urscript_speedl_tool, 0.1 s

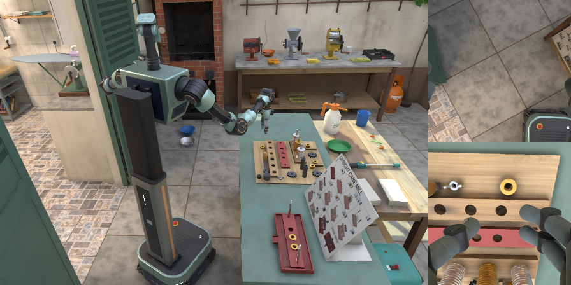R 290 930 1616, 0 100 0, 0 0 100, 39, tips 0 -29 145, 12 27 146, -12 27 146. L -446 791 2098, 25 90 36, 83 0 -56, 126, tips 0 75 145, 12 -74 147, -12 -74 147. Base. Camera 1100, -2 53 85, 100 4 0

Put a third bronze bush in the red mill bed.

speedl(in_tool([0.026, 0.057, 0.117, 0.00, 0.00, 0.00]), a=5) # right
rq_move(176) # right
set_thumb([0.000, 0.000, 0.000]) # right
set_index([0.000, 0.000, 0.000]) # right
set_middle([0.000, 0.000, 0.000]) # right
speedl(in_tool([0.000, 0.000, 0.000, 0.00, 0.00, 0.00]), a=5) # left
rq_move(0) # left
set_thumb([0.000, 0.000, 0.000]) # left
set_index([0.000, 0.000, 0.000]) # left
set_middle([0.000, 0.000, 0.000]) # left
set_base([0.000, 0.000, 0.00])
